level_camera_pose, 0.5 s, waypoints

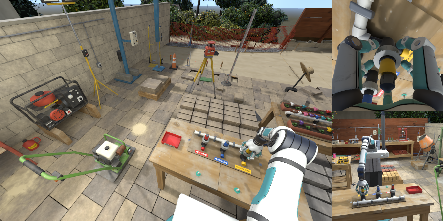R 632 895 463, 0 100 0, -80 0 -59, 68, tips 0 -42 146, 40 -13 146, 24 34 146, -24 34 146, -39 -13 146. Base. Camera 982, 0 69 72, 100 0 0
R658724366500600500420500441068t500500500i500500500m500500500r500500500l500500500 B500500500

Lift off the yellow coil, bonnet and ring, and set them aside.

R658721366500600500413500450072t500498500i502499500m502502500r498503500l498500500
